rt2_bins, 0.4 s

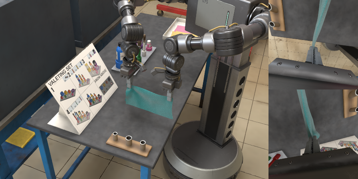R 573 -131 172, 1 0 -100, 94 34 1, 2. L 499 74 172, 0 0 -100, -94 -33 0, 3. Base. Camera 1402 839 1110, -53 -60 -60, -75 66 0

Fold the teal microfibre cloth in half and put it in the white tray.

0 87 133 134 128 128 108 255 104 138 135 129 128 109 242 128 128 128
